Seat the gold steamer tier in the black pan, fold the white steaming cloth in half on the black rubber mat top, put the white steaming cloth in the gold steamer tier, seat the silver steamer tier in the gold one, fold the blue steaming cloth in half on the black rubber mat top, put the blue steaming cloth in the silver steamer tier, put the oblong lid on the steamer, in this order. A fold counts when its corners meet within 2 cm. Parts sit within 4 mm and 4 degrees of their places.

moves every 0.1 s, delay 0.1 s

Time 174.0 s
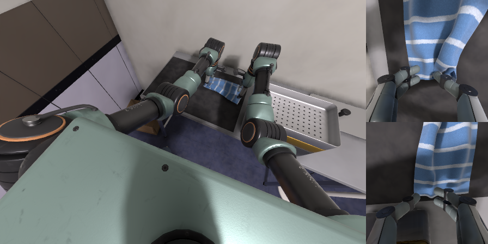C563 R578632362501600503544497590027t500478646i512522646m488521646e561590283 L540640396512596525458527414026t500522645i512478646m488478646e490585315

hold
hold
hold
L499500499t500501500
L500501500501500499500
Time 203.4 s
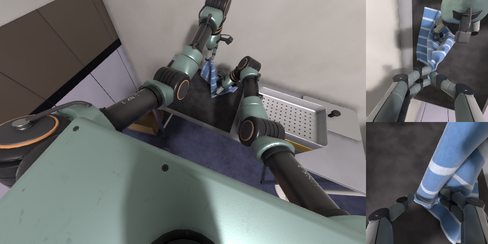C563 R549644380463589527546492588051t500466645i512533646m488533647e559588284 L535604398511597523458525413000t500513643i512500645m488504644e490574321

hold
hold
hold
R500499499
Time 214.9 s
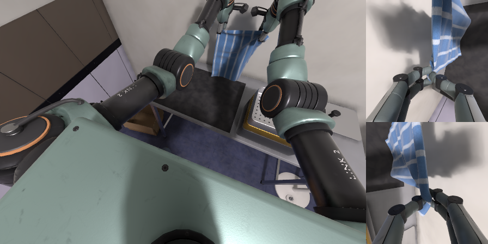C563 R588577401522580555529440575000t500495645i512502646m488504647e564559294 L546577417522580556471560426000t500512643i512501645m488505643e493562323

R498520494497500501500 L498520495497500501500
R495521488494500502500 L495521488495500502500
R493519483492500503500 L493519482493500503500
R491515478492500504500 L492515478491500503500
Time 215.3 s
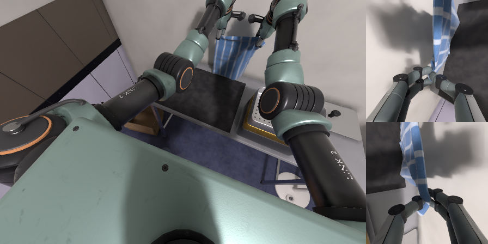C563 R587586398520584551531445578000t500495645i512502646m488504647e564564293 L545586414520583551470555422000t500512643i512501645m488505643e492566321

R490515475491500504500 L490515476490500504500
R490517475489500504500 L490517475490500505500
R490521475488500504500 L490521475489500505500t500479489
R490525475488500505500 L490525475488500505500
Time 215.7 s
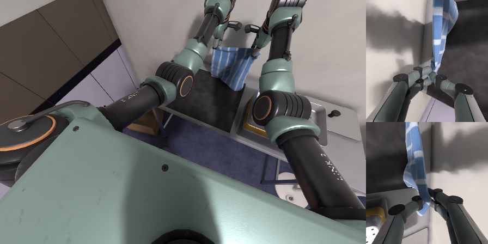C563 R583594388515592537534460585000t500495645i512502646m488504647e562570292 L541594404515591538467541415000t500512643i512501645m488505644e493572320

R491527475488500505500 L490527476487500505500
R491527476487500505500 L490528476487500505500m500515491
R491527476487500505500 L490528477488500505500
R492526477489500504500 L491527478489500504500
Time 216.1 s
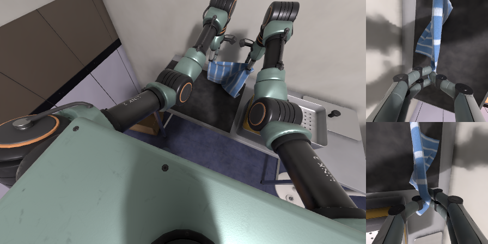C563 R578606377508598520536479591000t500495645i512503646m488504647e562575290 L537606393508598520464521409000t500512643i512501645m488504644e492577318

R492526479489500504500 L491525479490500504500
R492526480489500504500 L491525480490500504500t500479489
R493525480490500504500 L492525481491500503500
R493525481490500504500 L493524482492500503500
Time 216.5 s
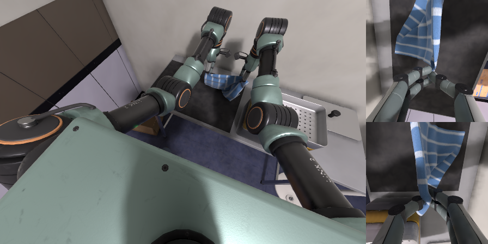C563 R575618368502600503537497593000t500495645i512503646m488504647e561579289 L533618385502600505463505407000t500511643i512501645m488504644e491582316

R493521483491500504500 L494521483492500503500
R495516486493500503500 L495516486494500503500
R497509491496500502500 L496510491496500502500
R498504495 L498504495
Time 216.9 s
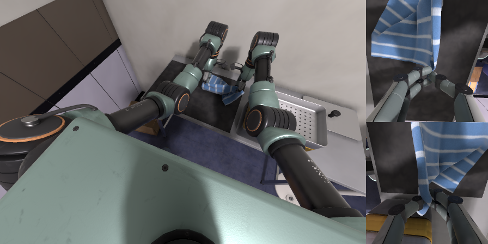C563 R573627362497600491536510593000t500495645i512503646m488504647e562579288 L531627378498600495463494407000t500511643i512501645m488504644e490584315

hold
L499499498
hold
hold
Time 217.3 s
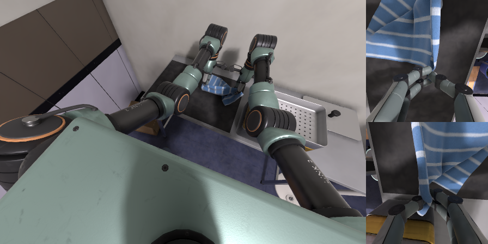C563 R572628361496599490536510593000t500495645i512503646m488504647e562580288 L530628378497600494464493407000t500511643i512501645m488504644e490585315

hold
hold
L500498499
L500498500
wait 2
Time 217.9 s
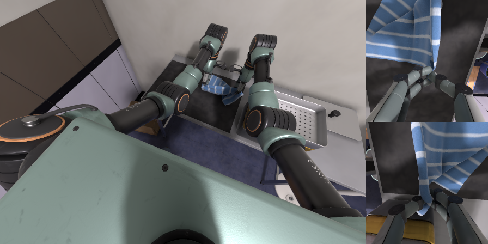C563 R572628361496599490536510593000t500495645i512503646m488504647e562580288 L531628378497600494463493407000t500511643i512501645m488504644e490584315

hold
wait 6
R500494499501500499500 L500495500501500499500
R501489501503500499500 L500489501502500499500
R502481504505500498500 L501481503504500498500
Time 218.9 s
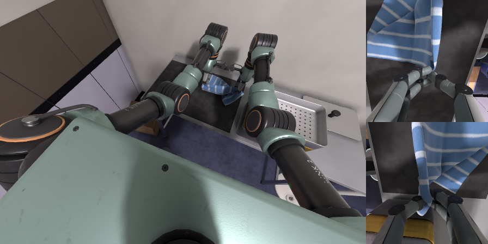C563 R572626362497600492536508593000t500495645i512503646m488504647e561580288 L531626379498600495464495407000t500511643i512501645m488504644e490584315

R503474506506500497500 L503474506506500498500
R503468508507500497500 L503469508507500498500
R504467508508500497500 L503467509507500497500
R504469508508501497500 L503469508506501497500
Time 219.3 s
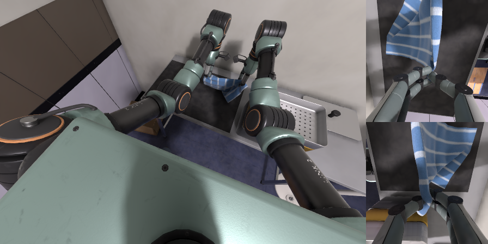C563 R574613366501600503537497593000t500495645i512503646m488504647e560579289 L532613383502600505464505407000t500511643i512501645m488504644e492581316

R503472507507501497500 L503472507506501498500
R502479505505500498500 L502479505504500499500
R501486503503500499500 L501486502503500499500
R500494500 L500494500
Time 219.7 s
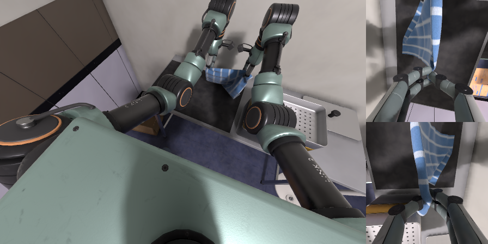C563 R575604369504599511537488592000t500495645i512503646m488504647e560576290 L533604386504599511463512408000t500511643i512501645m488504644e492578317

R500497499
hold
hold
hold
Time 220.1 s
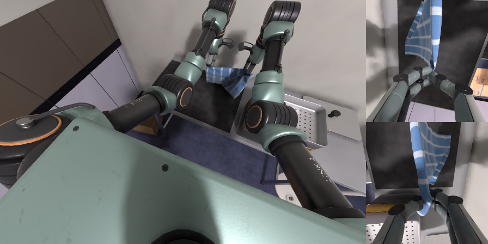C563 R575604369504599511537488592000t500495645i512503646m488504647e560576290 L534604386504599512463512408000t500511643i512501645m488504644e493578317

hold
hold
B494501500
B480503500
B465506500
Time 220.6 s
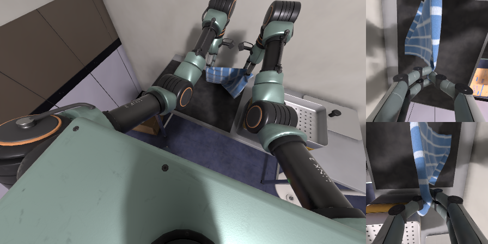C564 R575605368504599510537489592000t500496645i512503646m488504647e559576288 L533605385504599511463512408000t500511643i512501645m488504644e491578314

L496494493501500499500 B457508499
B457508499
R498499498 B467505500
R502503503500500500500 B484502500
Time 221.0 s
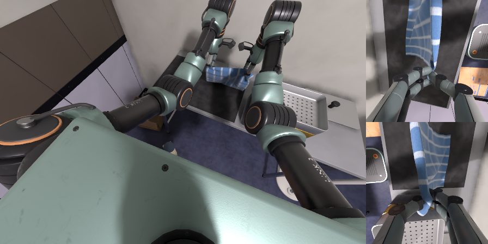C563 R576602370505599512537487592000t500496645i512503646m488504647e562576293 L534603386505599513463514408000t500511643i512501645m488504644e494579319

hold
hold
hold
hold
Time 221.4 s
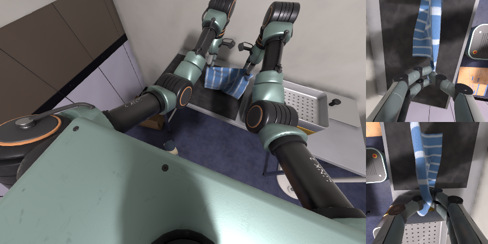C564 R575605369504599511537489592000t500496645i512503646m488504647e559576288 L533605386504599511463512408000t500511643i512501645m488504644e491578316

hold
hold
hold
hold
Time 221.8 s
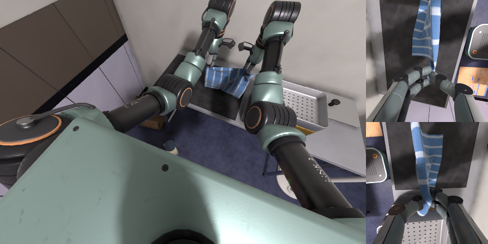C563 R575604369504599511537488592000t500496645i512503646m488504647e560576290 L534604386505599512463513408000t500511643i512501645m488504644e493578317

hold
hold
hold
hold
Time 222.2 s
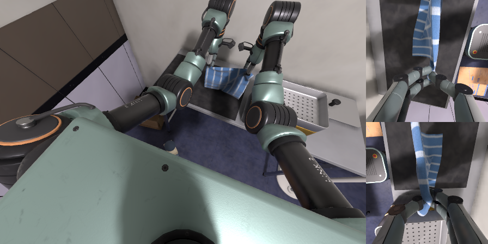C563 R575604369504599511537488592000t500496645i512503646m488504647e560576290 L534604386505599512463513408000t500511643i512501645m488504644e493578317

hold
hold
hold
hold
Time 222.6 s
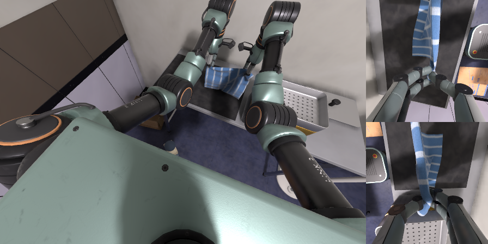C563 R575604369504599511537488592000t500496645i512503646m488504647e560576290 L534604386505599512463513408000t500511643i512501645m488504644e492578317

hold
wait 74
R500496500501500500500 L500495500501500500500
R501493502502500499500 L501490502502500499500
R503488506504500498500 L502484505504500498500
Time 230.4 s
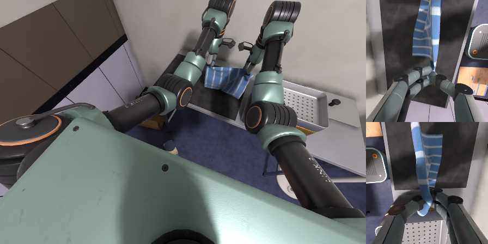C563 R576603370505599512537487592000t500496645i512503646m488504647e560576290 L534603386505599513463514408000t500511643i512501645m488504644e493577317

R503484508505500498500 L503478508505500498500
R504482510506500498500 L504474510505500498500
R505481511506499498500 L504472511506500498500
R505480510506499497500 L504473511506500498500
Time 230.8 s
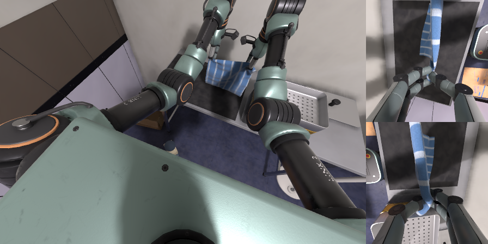C563 R577596374508598520536479591000t500496645i512503646m488504647e561572291 L536593391508598520464521409000t500511643i512501645m488504644e493571319

R505479511506500497500 L504475511505500498500
R504478511505500498500 L504476511505500498500
R504478510504500499500 L504477511505500498500
R504480509504500499500 L504480510504500498500
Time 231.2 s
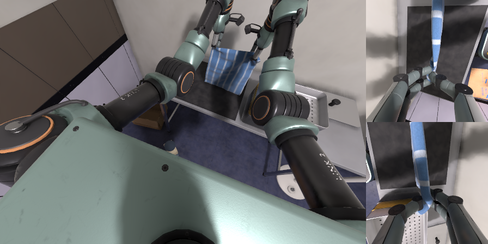C563 R580587380511596527535471589000t500496645i512503646m488504647e563565293 L538582396511596527465529411000t500511643i512501645m488504644e493563322

R504481509504500499500 L503481509504500498500i500518489
R503486505503500499500 L502486505503500499500
R502490503 L501490503
hold
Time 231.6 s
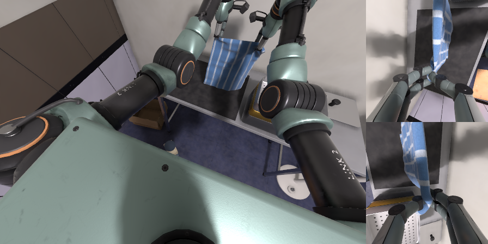C563 R581581384512594531534466588000t500496645i512503646m488504647e564559294 L539576400512594531465534412000t500511643i512501645m488505644e493557323

R499498499501500500500 L500498499501500499500
hold
hold
hold
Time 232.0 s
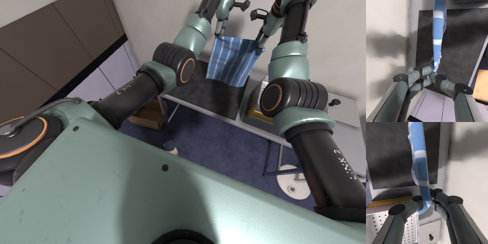C563 R581580384512594532535466587000t500496645i512503646m488504647e564559294 L540575401513594532465534413000t500511643i512501645m488505644e493558323

hold
hold
L499499498
hold
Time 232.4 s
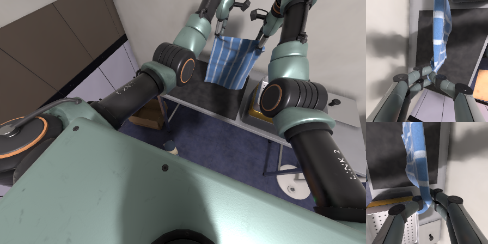C563 R581580384512594532535466587000t500496645i512503646m488504647e564559294 L540575401513594532465535413000t500511643i512501645m488505644e493558323

hold
L499499498
hold
hold
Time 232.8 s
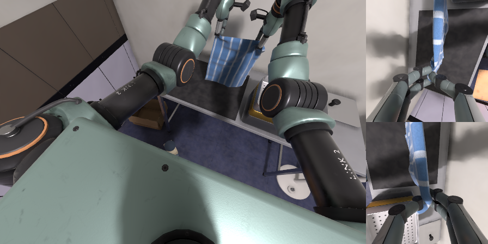C563 R581580384512594532534466587000t500496645i512503646m488504647e564559294 L540575401513594532465535413000t500511643i512501645m488505644e493558323

hold
hold
hold
L499499498
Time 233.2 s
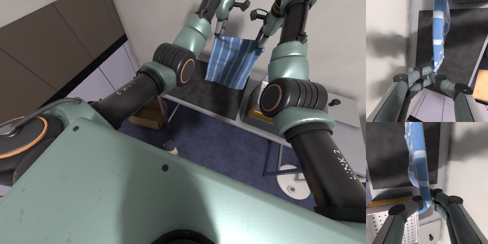C563 R581580384512594532534466587000t500496645i512503646m488504647e564559294 L540575401513594532465534413000t500511643i512501645m488505644e493558323

hold
hold
hold
hold
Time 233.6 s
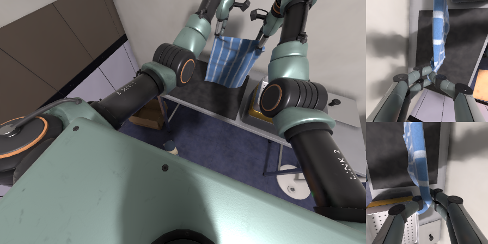C563 R581580384512594532534466587000t500496645i512503646m488504647e564559294 L540575401513594532465535413000t500511643i512501645m488505644e493558323

hold
hold
hold
hold
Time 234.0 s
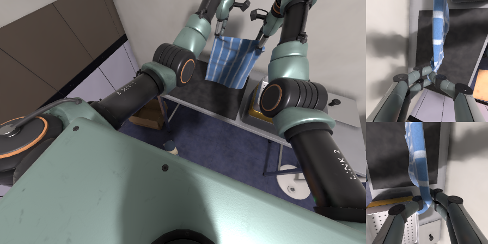C563 R581580384512594532534466587000t500496645i512503646m488504647e564559294 L540575401513594532465534413000t500511643i512501645m488505644e493558323

hold
hold
hold
hold
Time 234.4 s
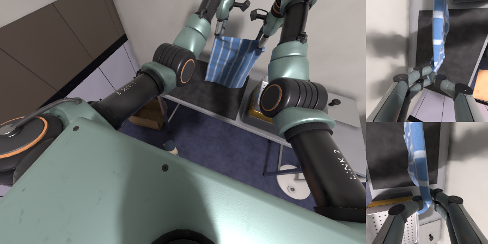C563 R581580384512594532534466587000t500496645i512503646m488504647e564559294 L540575401513594532465534413000t500511643i512501645m488505644e493558323

hold
hold
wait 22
R501499501501500499500 L500499502501500500500
R503499505503500499500 L502499506503500499500
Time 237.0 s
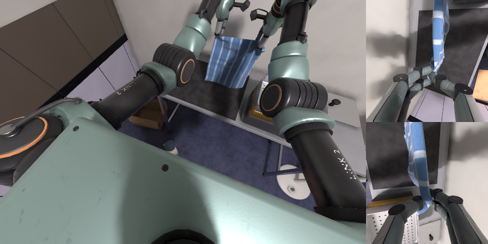C563 R581580385512594532534466587000t500496645i512503646m488504647e564559294 L540575401513594532465535413000t500511643i512501645m488505644e493558323

R505499511506500499500 L504499510505500498500
R506500514507500498500 L506500514507500498500
R507500516508500498500 L507500517508499497500
R507499517509500498500 L507499517508500497500
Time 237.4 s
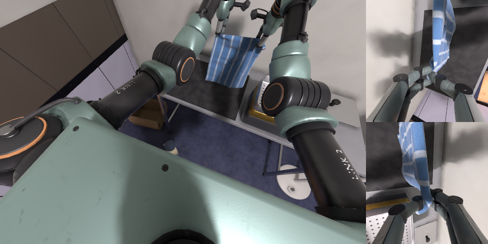C563 R584580391515591540533458584000t500496645i512502646m488504647e565558294 L542576407515591540467542416000t500511643i512501645m488505644e493556324

R507499517509500498500 L506499517508500497500
R507500516508501498500 L506500516508500497500
R507501514508501498500 L506501515508500497500
R505503512507500498500 L504503512506500497500
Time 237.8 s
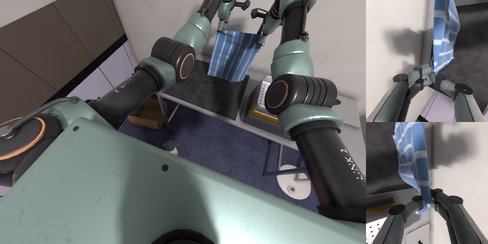C563 R587581399518585550533447578000t500496645i512502646m488504647e566556294 L545576415519585550469553421000t500511643i512501645m488505644e493554324

R503509506504500498500 L502509506
R500514499500500498500 L499515500
R497519494498499499500 L497519495499500501500
R496520491497499500500 L497519491497500501500
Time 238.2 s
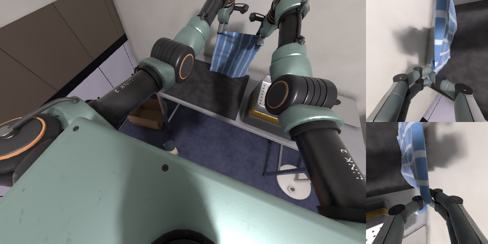C563 R588586402520583553531444576000t500496645i512502646m488504647e565559294 L546581418520583552470556423000t500511643i512501645m488505644e492558324

R495519487494500501500 L495519487495500502500
R494517483492500502500 L493518483493500503500
R492517479491500503500 L492518479491500504500
R491518476490500504500 L491517477490500504500
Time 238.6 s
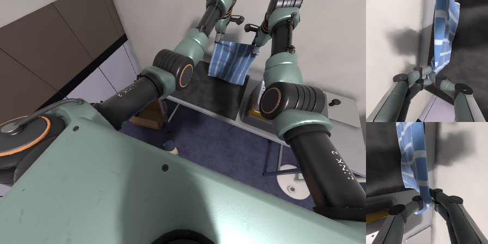C563 R586595396517588545532452582000t500496645i512503646m488505647e564564293 L544590412517588545468548418000t500511643i512501645m488505644e492564322

R491517476490500504500 L491516476490500504500
R491517475490500504500 L490517475490500504500
R490517474490500504500 L490517475490500504500
R489516474490500504500t500526483 L489517474490500504500
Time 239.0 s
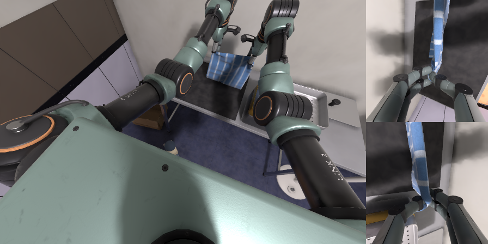C563 R582603386512594531534467588000t500496645i512503646m488505648e563571291 L540598402512594531466533412000t500511643i512501645m488505644e492571320

R490516474490500504500 L489517474490500504500
R490518474490500503500 L490518475490500504500
R491521478491500503500 L492520478491500504500
R493524481492500503500 L492524481492500503500i500519489
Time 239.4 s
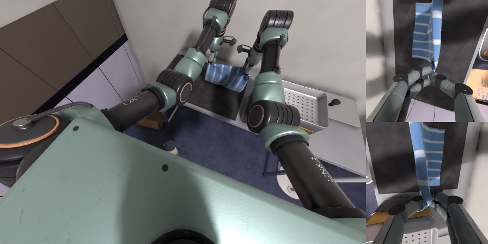C563 R578612375507598517536482592000t500496645i512503646m488505648e561578289 L536607391506598517464518408000t500511643i512501645m488505644e492577318

R495525484493500503500 L493526484493500503500m500516490
R495525486494500502500 L494525487494500503500
R496524489496501502500 L496524490496500502500
R497521493498501501500 L497521493498500501500
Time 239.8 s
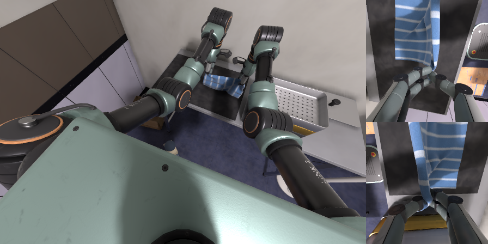C563 R575623368503600507536493593000t500496644i512503646m488505648e560583287 L533618385502600507463507407000t500511643i512501645m488505644e491582315

R499515496499500500500 L498516495498500500500
R499510497499499500500 L499510497499500500500
hold
L499500499
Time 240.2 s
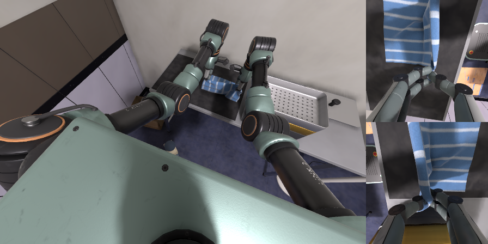C563 R575630367502600505536495593000t500496644i512503646m488505648e560584286 L533625383501600505464505407000t500511643i512501645m488505644e491584314

hold
hold
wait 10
B502500500
B510500500
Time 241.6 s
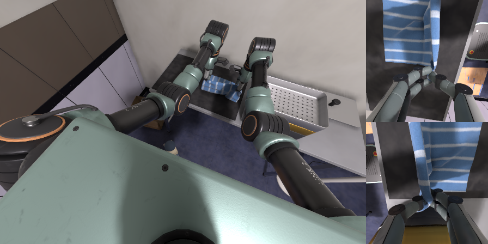C563 R575629367502600505536495593000t500496644i512503646m488505648e560584287 L533625384501600505464505407000t500511643i512501645m488505644e491584315

R500500499 B519500500
B521500500
B512500500
L499498498
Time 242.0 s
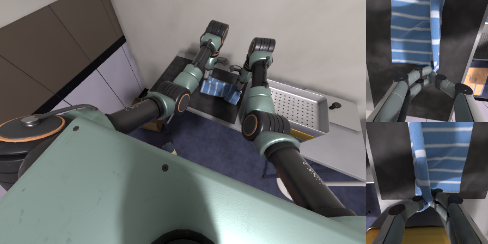C564 R575631367502600504536495593000t500496644i512503646m488505648e559583284 L532626383501600504464504407000t500511643i512501645m488505644e490584313

hold
hold
hold
hold
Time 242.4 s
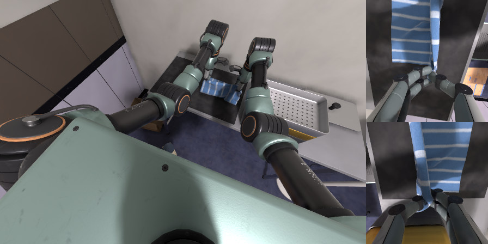C563 R575629368503600505536494593000t500496644i512503646m488505648e560584288 L533624384502600505463505407000t500511643i512501645m488505644e491584316

hold
hold
hold
hold
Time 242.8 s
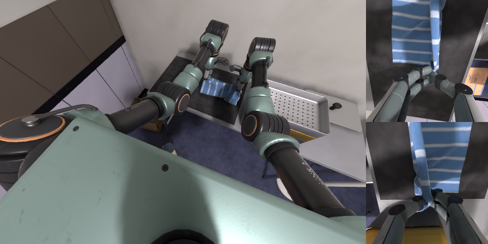C563 R575630367502600505536495593000t500496644i512503646m488505648e560584286 L533625383501600505464505407000t500511643i512501645m488505644e491584314

hold
hold
R501500501501500500500 L501500502502500499500
R501501503503500500500 L502501505504500498500
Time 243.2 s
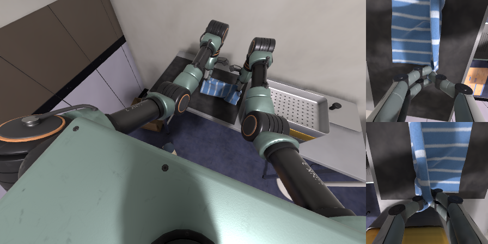C563 R575630368502600505536494593000t500496644i512503646m488505648e560584286 L533625384502600506464506407000t500511643i512501645m488505644e491584314

R502503505505500500500 L503503510506500497500
R503506508507500499500 L505506515508500496500
R504507511508501499500 L506508517510500496500
R504508512508501499500 L506510518511500496500
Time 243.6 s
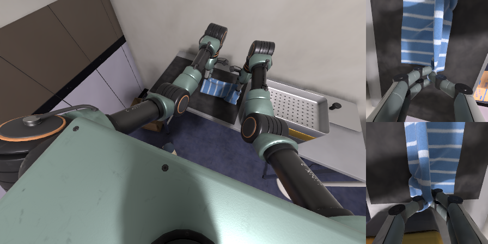C563 R576632372503599515537485592000t500496644i512503646m488505648e560586285 L535628391507598517464519408000t500511643i512501645m488505644e490586314

R504510511508500498500 L507512518511500495500
R504511510508500497500 L506514517511500496500
R503511509507500497500 L505514516511500496500
R503510508506500498500 L505514513510501496500
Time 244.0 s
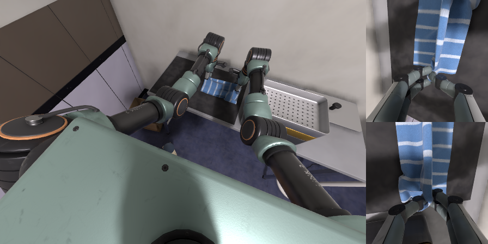C563 R578638378507596525536474590000t500496644i512503646m488505648e560588284 L539634400513594533466535413000t500511643i512501645m488505644e489589313

R503509507505500499500 L504514510508500497500
R502508505504500499500 L503513508507500497500
R501505503503500499500 L502508505506500497500
R500503501502500499500 L500505502
